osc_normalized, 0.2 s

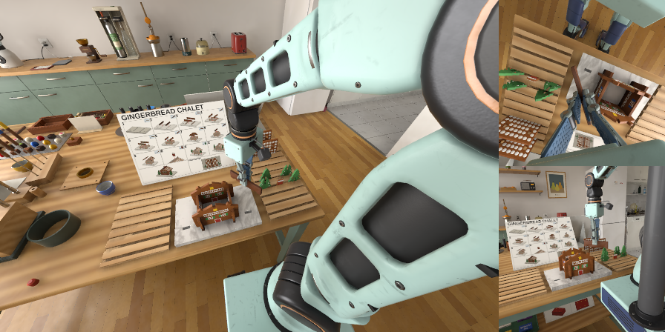R 347 56 960, 0 0 -100, -65 76 0, 7. Base. Camera -2 118 1387, 68 -15 -72, -21 -98 0

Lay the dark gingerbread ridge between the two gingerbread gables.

[-0.015, 0.150, 0.058, -0.004, 0.010, -0.225, 1.00, 0.000, 0.000, 0.000]
